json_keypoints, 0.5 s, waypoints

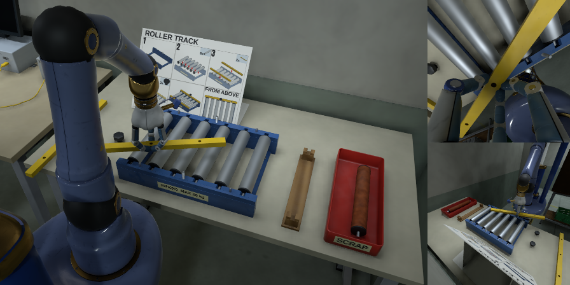R 370 35 136, 0 0 -100, -91 -41 0, 16, tips 0 -26 146, 7 8 142, -8 8 142. Base. Camera -332 -387 841, 72 24 -65, 33 -94 2
{"arm": {"points": [370.5, 34.5, 256.4, 386.7, 42.1, 136.4, 353.9, 27.3, 136.4], "thumb": [0.0, -26.1, 146.1], "index": [7.2, 7.9, 141.9], "middle": [-8.0, 7.9, 142.1]}, "base": [0.0, 0.0, 0.000]}

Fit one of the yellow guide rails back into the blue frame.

{"arm": {"points": [341.3, -64.1, 250.2, 351.1, -64.4, 130.1, 330.4, -65.3, 130.2], "thumb": [0.0, 0.9, 132.1], "index": [9.2, -9.1, 137.9], "middle": [-9.7, -8.8, 138.0]}, "base": [0.0, -0.1, 0.000]}
